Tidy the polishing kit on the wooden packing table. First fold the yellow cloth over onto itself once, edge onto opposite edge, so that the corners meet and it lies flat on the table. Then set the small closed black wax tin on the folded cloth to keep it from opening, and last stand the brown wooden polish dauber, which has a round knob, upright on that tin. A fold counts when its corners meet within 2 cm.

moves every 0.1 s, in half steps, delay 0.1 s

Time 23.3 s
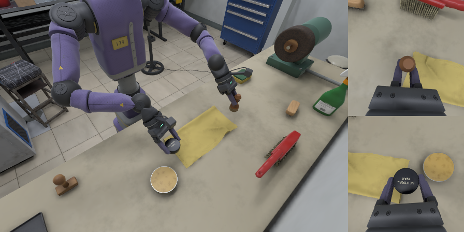C549 R505633333557573463446500416053e424590353 L566628379552573455435499424015e528588456

R580512567501480499500 L490478496500502500500
R577516564500480500500 L487482493
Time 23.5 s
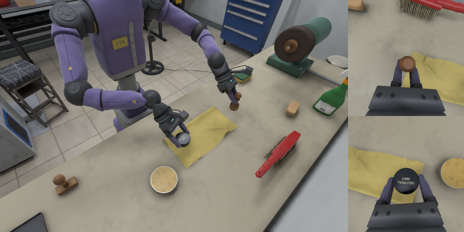C549 R514634340560573467452500412053e432591356 L566625379552573455435499424015e529587455

R568520556500484500500 L486490492500502500500
R556524548501488499500 L486496492
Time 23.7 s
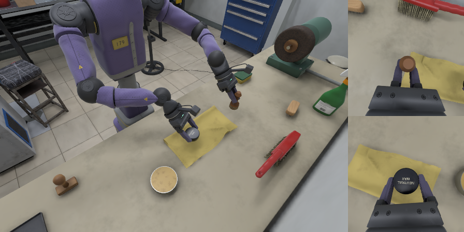C549 R523636347562573472459500409053e440591360 L565624378551573455434499425015e529587455

R541524536 L487502493
R525520523 L489504497500502500500
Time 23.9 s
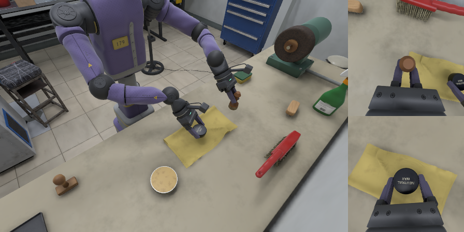C549 R529639352563573474462500407053e445592364 L564624377551573454434499425015e528587454

R510512512 L493502499
R500504506 L494500500
